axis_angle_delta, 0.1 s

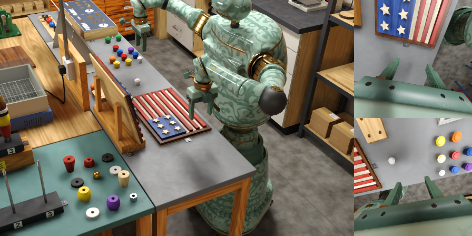R 366 -371 159, 0 0 -100, 0 -100 0, 60. L 375 210 134, 0 -1 -100, -100 -1 0, 70. Base. Camera 1143 1408 1101, -40 -72 -57, -88 47 3

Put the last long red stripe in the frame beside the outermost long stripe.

right position: 0.0 0.0 0.0; rotation: -1.00 0.02 -0.05 0.1
left position: 1.8 4.2 1.9; rotation: 0.97 0.11 0.20 0.1
base: 0.0 0.0 0.0
